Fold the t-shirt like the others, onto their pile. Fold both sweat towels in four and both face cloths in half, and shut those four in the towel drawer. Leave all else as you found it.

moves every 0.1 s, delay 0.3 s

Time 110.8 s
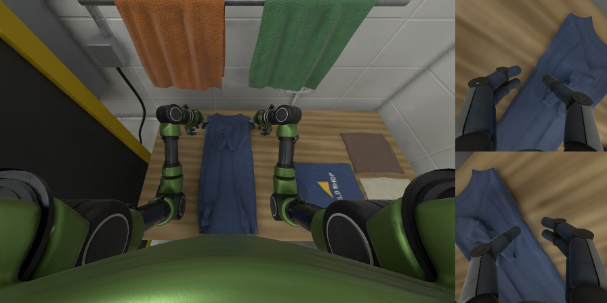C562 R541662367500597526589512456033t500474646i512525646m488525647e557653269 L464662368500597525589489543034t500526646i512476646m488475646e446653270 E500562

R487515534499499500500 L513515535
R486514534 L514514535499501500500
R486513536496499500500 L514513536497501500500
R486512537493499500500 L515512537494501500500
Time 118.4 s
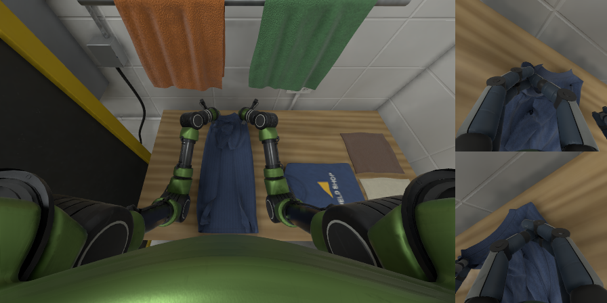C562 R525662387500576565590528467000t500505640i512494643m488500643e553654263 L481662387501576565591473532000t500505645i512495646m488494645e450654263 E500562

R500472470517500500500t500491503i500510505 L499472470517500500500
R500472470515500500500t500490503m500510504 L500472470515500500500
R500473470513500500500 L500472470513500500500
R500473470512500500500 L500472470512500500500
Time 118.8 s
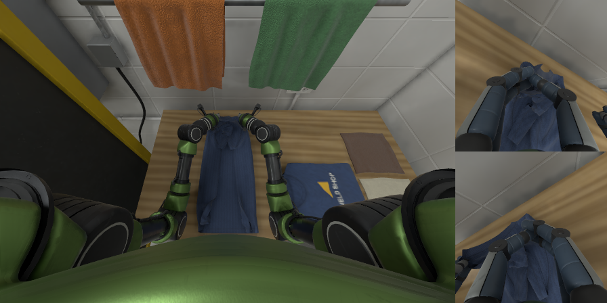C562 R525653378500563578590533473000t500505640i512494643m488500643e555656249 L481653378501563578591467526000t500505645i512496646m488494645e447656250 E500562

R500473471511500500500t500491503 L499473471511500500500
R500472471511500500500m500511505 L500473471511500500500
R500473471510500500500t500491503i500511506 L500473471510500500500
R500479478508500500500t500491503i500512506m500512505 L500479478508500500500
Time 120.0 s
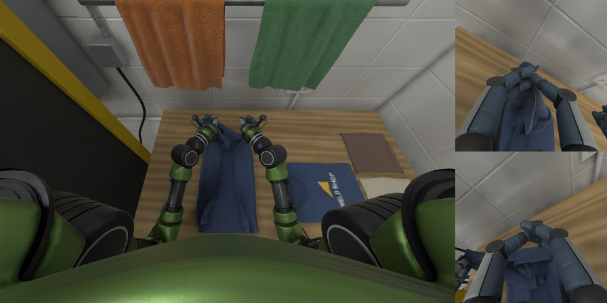C562 R525636361500541591590539483000t500502638i512491642m488499643e560655230 L481636361501541591591462517000t500505645i512496646m488494645e442655231 E500562

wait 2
R500499499
hold
R500500498500497496500t500486504i500518507m500517506
R500501497501493492500t500474505i500530508m500527507
R499502497501488488500t500464505i500536508m500531507
R499503497501486486500i500543509m500526504
R498503497501485485500t500476503i500533505m500516500
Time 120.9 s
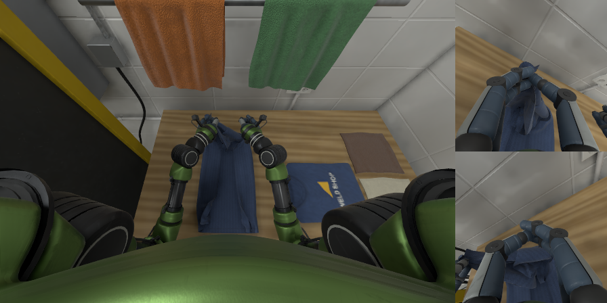C562 R525636361500541591591537484000t500502638i512491642m488499643e560655230 L481636361501541591591462517000t500505645i512496646m488494645e442655231 E500562

R497504497501485485500t500492501i500514499m500508499
R496504497501485485500t500498501m500504499
R496505497501485485500m500501499
R496506497500486485500t500501501i500500499m500499499
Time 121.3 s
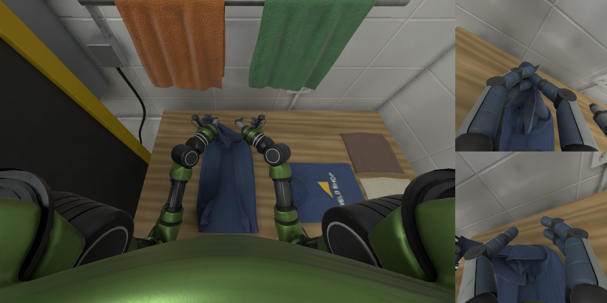C562 R525637360494541591597525496043t500468643i512528650m488529649e559655231 L481636361501541591591462517000t500505645i512496646m488494645e442655232 E500562

R496506498500486485500t500501501
R495506498500486485500t500501501i500499499m500499499
R494506498500485485500
R494506498501485485500
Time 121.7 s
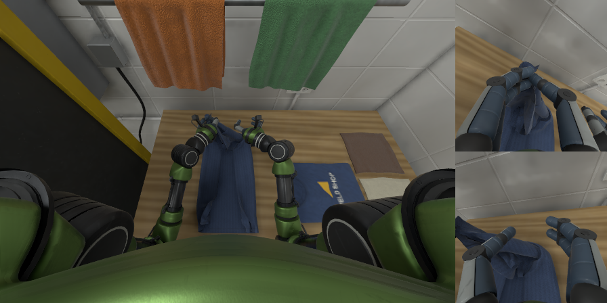C562 R523639359486541590599509512049t500466644i512532648m488533648e558656235 L481636361501541591591462517000t500505645i512496646m488494645e442655231 E500562

R494507498501485485500
R493507498501485485500m500499500
R493507499500486485500t500501501
R493508499500486485500
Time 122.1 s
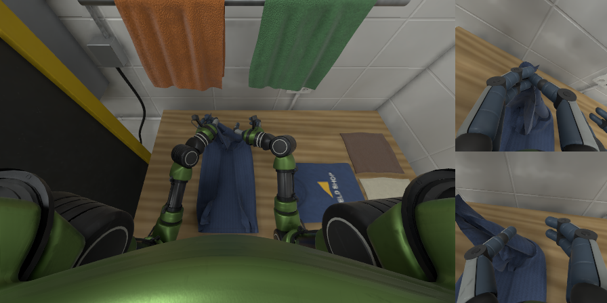C562 R521641359479544587596493527047t500467645i512531647m488532647e557656239 L481636361501541591591462517000t500505645i512496646m488494645e442655231 E500562

R493508500500486485500i500500499
R492508499500485485500
R491508500500485485500
R490509500500485485500
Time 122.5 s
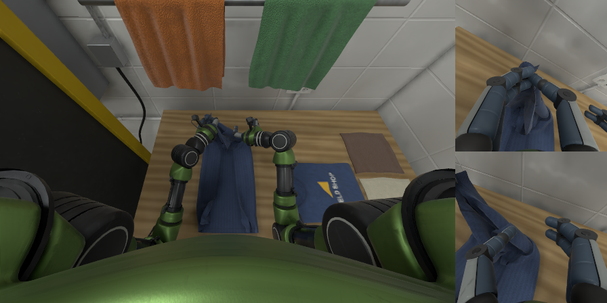C562 R519643359473547584588477541046t500468646i512531647m488531647e556656245 L481636361501541591591462517000t500505645i512496646m488494645e442655231 E500562

R489510500501486485500
R488511500501485485500
R487511500501485485500
R486512500500485485500
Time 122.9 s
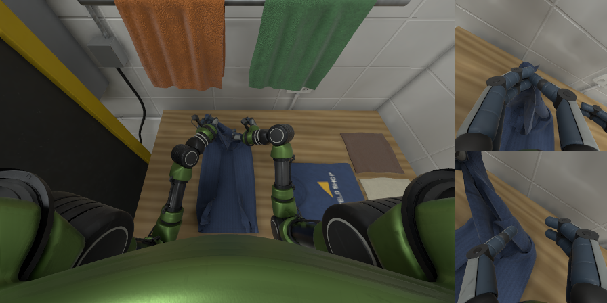C562 R516646359468552579576464554045t500468646i512531646m488531647e556656251 L481636361501541591591462517000t500505645i512496646m488494645e442655231 E500562

R486512501500486485500
R485513501500486484500
R485513501500486485500
R488510500500489488500
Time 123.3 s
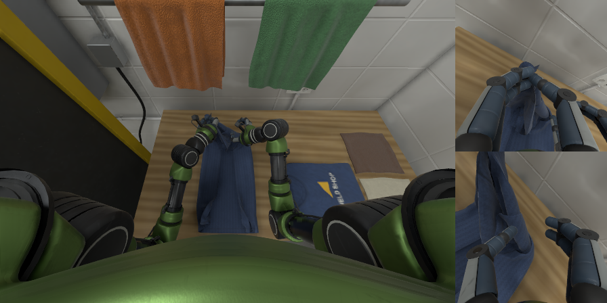C562 R512651359464557574557451566045t500468646i512531646m488531647e554655258 L481636361501541591591462517000t500505645i512496646m488494645e442655231 E500562

hold
Lm500522488
hold
hold
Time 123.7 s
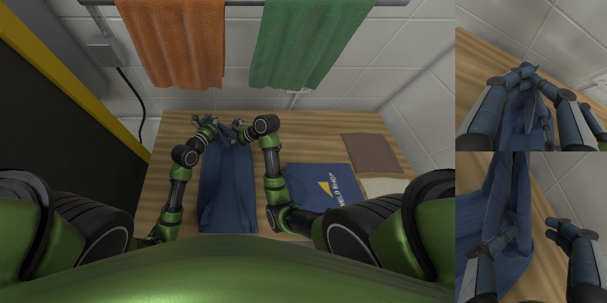C562 R507655359463562569539443572045t500468646i512531646m488531647e552654262 L481636361501541591591462517000t500505645i512496646m488494645e443655231 E500562

R499503497505499500500t500503500i500498501m500497500
R498506495509498501500t500505500i500496501m500495500
R497509493512497501500t500501499i500499500m500499499
R496510493513496501500t500507498i500495499m500494499
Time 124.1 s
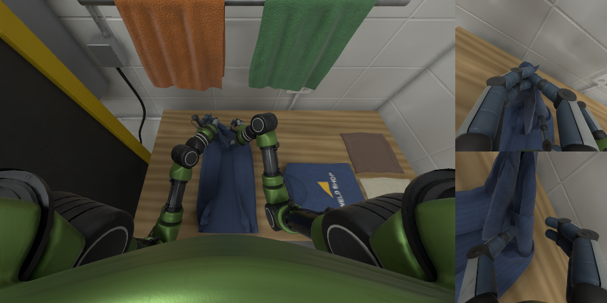C562 R507655359463563569537442573045t500469646i512531646m488530647e552654262 L481636361501541591591462517000t500505645i512496646m488494645e442655231 E500562

R495511494514496501500t500501500i500498500m500498500
R494512495514496501500i500498500
R494512496514496501500
R494512497514496501500
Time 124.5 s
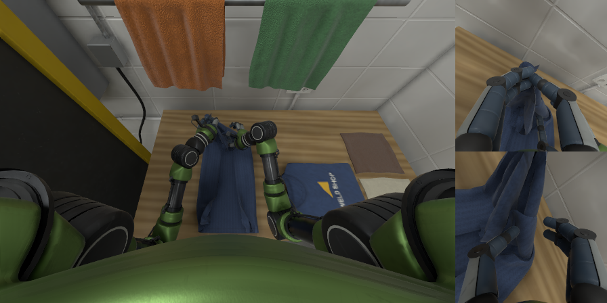C562 R506658358460554574536435567036t500473645i512527646m488526646e553655255 L481636361501541591591462517000t500505645i512496646m488494645e442655231 E500562

R493513498514497501500
R492513499514497501500
R491513501514497501500
R491512503513497501500
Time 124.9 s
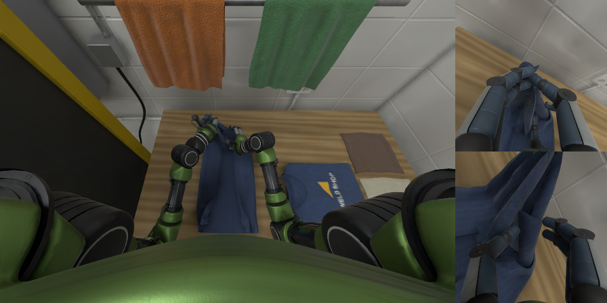C562 R503662357456541580533425557036t500473646i512526647m488526647e556656245 L481636361501541591591462517000t500505645i512496646m488494645e442655231 E500562

R491509507
R491506509
R493503508502499500500
hold
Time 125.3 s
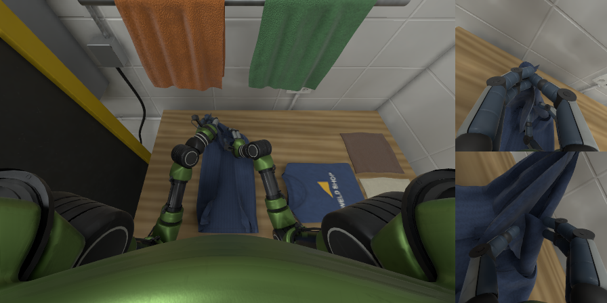C562 R500666359453529583533418547036t500473646i512526647m488526647e557656241 L481636361501541591591462517000t500505645i512496646m488494645e442655231 E500562

R499500501
hold
hold
hold
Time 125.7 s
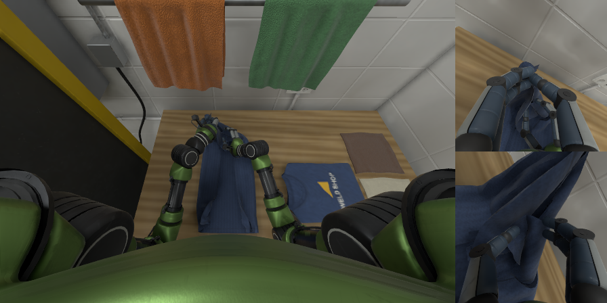C562 R499667361452528583532417546036t500473646i512526647m488526647e557656242 L481636361501541591591462517000t500505645i512496646m488494645e442655231 E500562

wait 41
R498501501t500506500i500495500m500495500
R497502503
R496503504i500495500m500495500
R496503504t500506500i500495500m500494500
Rt500506500i500495500m500495500
Rt500506500i500495500m500494500
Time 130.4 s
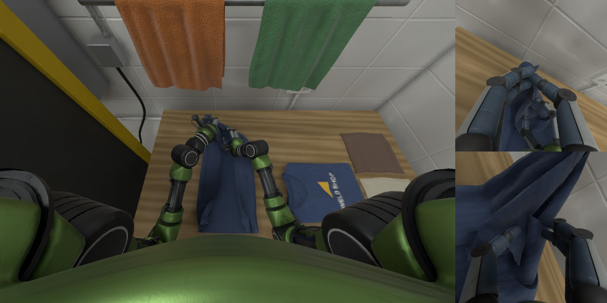C562 R498667361452528583532417546028t500477646i512523647m488522647e557656243 L481636361501541591591462517000t500505645i512496646m488494645e442655231 E500562

Rt500506500i500495500m500494500
Rt500506500i500495500m500494500
Rt500506500i500495500m500494500
Rt500506500i500495500m500494500
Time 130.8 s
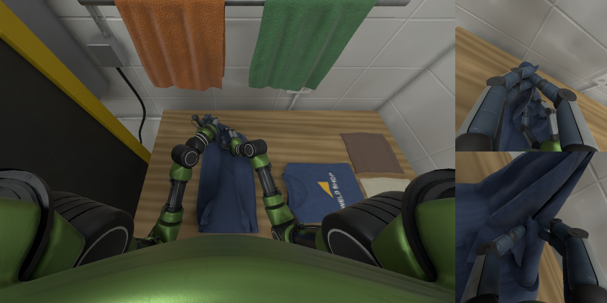C562 R497668362452528583532417546016t500483646i512518647m488516647e556656244 L481636361501541591591462517000t500505645i512496646m488494645e443655231 E500562

Rt500506500i500494500m500494500
Rt500506500i500494500m500493500
Rt500507499i500494499m500493499
Rt500508499i500493499m500491498
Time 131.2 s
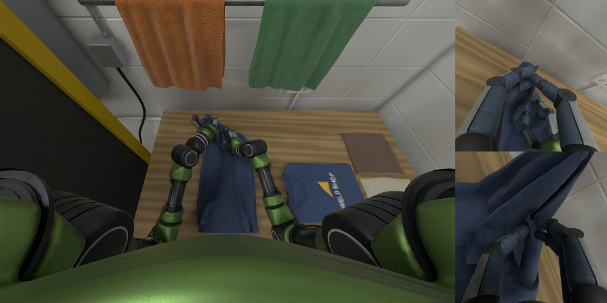C562 R497668362452528583532417546006t500489646i512513647m488511647e556656244 L481636361501541591591462517000t500505645i512496646m488494645e442655231 E500562

Rt500503498i500492499m500493498
Rm500495498
Ri500491499
Rt500509497i500495498m500493497
Rt500516494i500491495m500488495
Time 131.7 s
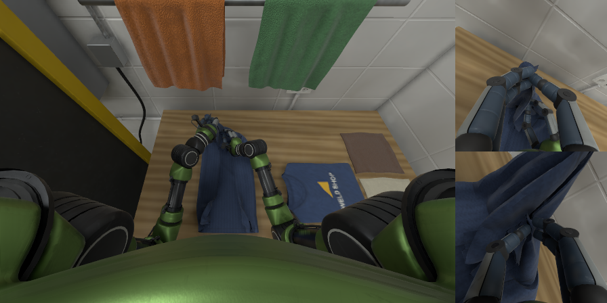C562 R497668362452528583532417546001t500491648i512509648m488509649e556656244 L481636361501541591591462517000t500505645i512496646m488494645e442655231 E500562

Rt500522490i500486492m500483492
Rt500523488i500484491m500482491
Ri500484492
hold
Rt500521489
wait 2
R503495498
R507491496
R510488494
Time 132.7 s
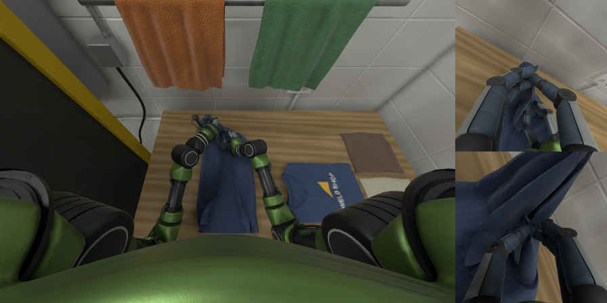C562 R497668362452528583532417546000t500492647i512507647m488507648e556656244 L481636361501541591591462517000t500505645i512496646m488494645e442655231 E500562

R511487494
R512486495
R512487497500498500500
R513487498500496500500
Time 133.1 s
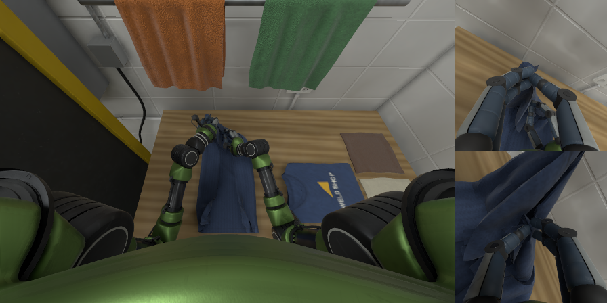C562 R500665361452528583532417546000t500492647i512507647m488507648e557656243 L481636361501541591591462517000t500505645i512496646m488494645e442655231 E500562

R514488499500494500500
R515487500501494500500
R515488500501493500500
R515488499500493500500
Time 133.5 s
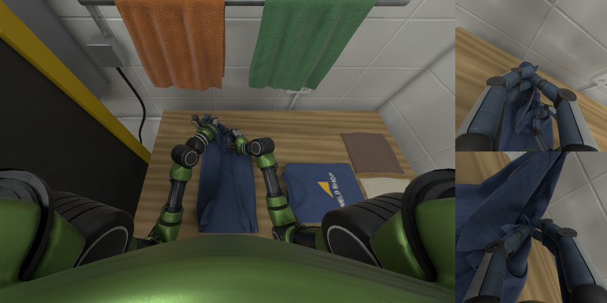C562 R503662361450528582531417547000t500492647i512507647m488507648e557656243 L481636361501541591591462517000t500505645i512496646m488494645e442655231 E500562

R515489499500493500500m500483492
R511492499500495500500
hold
hold
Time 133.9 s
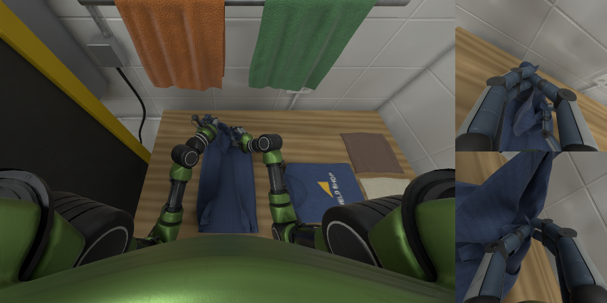C562 R508658361444528578527417549000t500492647i512507647m488507648e556656245 L481636361501541591591462517000t500505645i512496646m488494645e442655231 E500562

R501498499500499500500
hold
hold
hold
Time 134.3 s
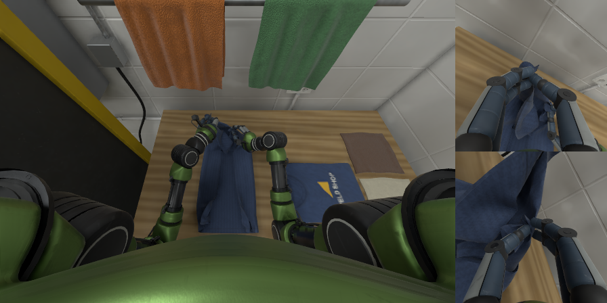C562 R510657360442527576526417550000t500492647i512507647m488507648e556656246 L481636361501541591591462517000t500505645i512496646m488494645e442655231 E500562

hold
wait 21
R505495499500499501500
R509491499500497502500
R513487499501496502500
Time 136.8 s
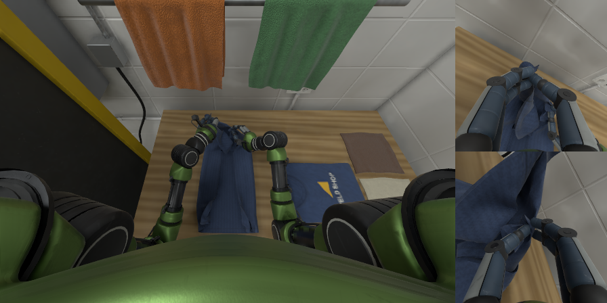C562 R510656360441528576526417550000t500492647i512507647m488507648e556656246 L481636361501541591591462517000t500505645i512496646m488494645e442655231 E500562

R515485499501496502500
R515485499501496502500
R515485499500495502500
R516485499500495502500
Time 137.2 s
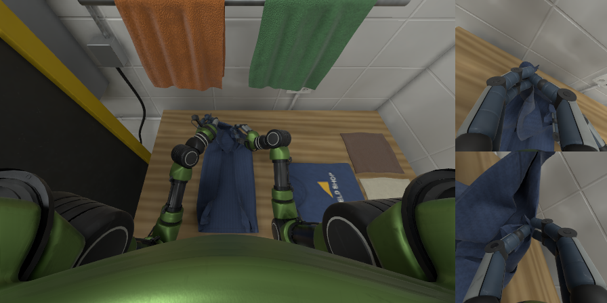C562 R513654360439526574526417550000t500492647i512507647m488507648e556656247 L481636361501541591591462517000t500505645i512496646m488494645e442655231 E500562

R516485500500495502500
R516485500501496502500
R516485500501496502500
R516485499501495502500
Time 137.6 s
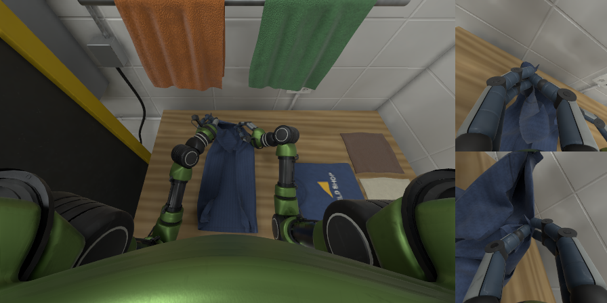C562 R518649360434525571525418552000t500492647i512507647m488507648e557656251 L481636361501541591591462517000t500505645i512496646m488494645e442655231 E500562

R516486499500495502500
R517486500500495502500
R516486500500495503500
R516486500501495503500
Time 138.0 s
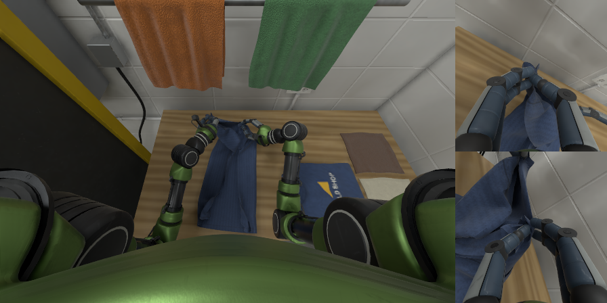C562 R522645360430523568524418552000t500492647i512507647m488507648e557656254 L481636361501541591591462517000t500505645i512496646m488494645e442655231 E500562

R516486500501495502500
hold
R507494499500498501500
R502497499
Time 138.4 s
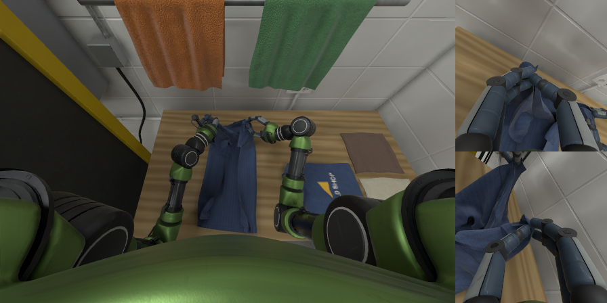C562 R527641360426520564524419553000t500492647i512507647m488507648e559655258 L481636361501541591591462517000t500505645i512496646m488494645e442655231 E500562

hold
hold
hold
hold
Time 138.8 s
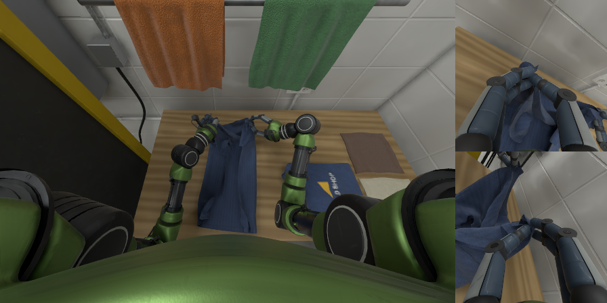C562 R529639360424520562523419554000t500492647i512507647m488507648e560655261 L481636361501541591591462517000t500505645i512496646m488494645e442655231 E500562

hold
hold
hold
hold
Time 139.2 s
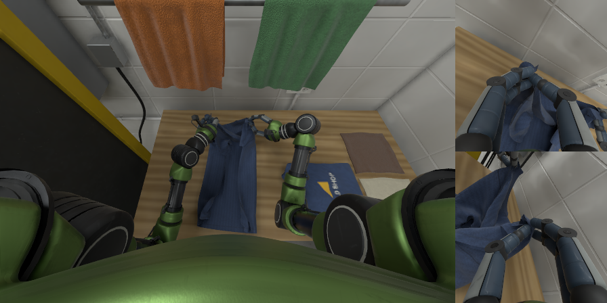C562 R529639361424520562523419554000t500492647i512507647m488507648e560654261 L481636361501541591591462517000t500505645i512496646m488494645e442655231 E500562

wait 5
R507500502500503499500 L500505505498500500500
R513500505501506498500 L500510511496500500500
R518501507501508498500 L499515517494500500500
R520502508501509498500 L500516519494500500500
R521503507501510498500 L499517519493499500500
R521504507501510497500 L499517519493499500500
R521504507501510497500 L499517519493500500500
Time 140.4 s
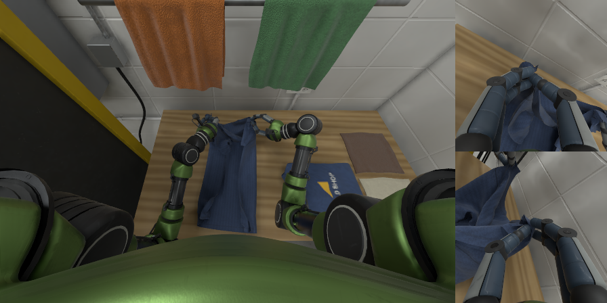C562 R532639362428520566525418552000t500492647i512507647m488507648e560655261 L481638363501544590591462518000t500505645i512496646m488494645e443656234 E500562

R521505507501509497500 L500517519493500500500
R521505507501509497500 L500516519493500500500
R521506507500508497500 L500516518492500500500
R521507506499506497500 L499516518491500500500
